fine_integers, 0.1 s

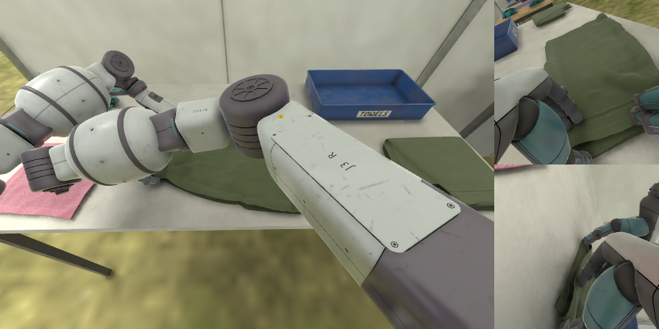R 613 290 23, 8 -64 -77, 100 5 6, 36, tips 21 19 153, 22 97 155, 8 54 93. L 753 278 30, -19 -1 -98, 7 100 -2, 45, tips 21 -25 153, 30 -91 154, 6 -91 155. Base. Head 0 52. Camera 226 0 536, 62 0 -78, 0 -100 0
61277,29006,2341,17652,18268,-5782,3602,2145,1914,15313,2174,9689,15469,839,5423,9277,75265,27774,2959,-1093,-29449,224,4502,2116,-2532,15336,2974,-9089,15425,571,-9060,15470,0,0,0,-13,9009

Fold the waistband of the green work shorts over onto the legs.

61277,29006,2141,17653,18268,-5784,3632,2155,1873,15304,2187,9682,15453,839,5429,9308,75265,27774,2659,-1093,-29447,223,4460,2135,-2568,15320,2968,-9025,15419,572,-9057,15424,4,-4,1,-27,9009
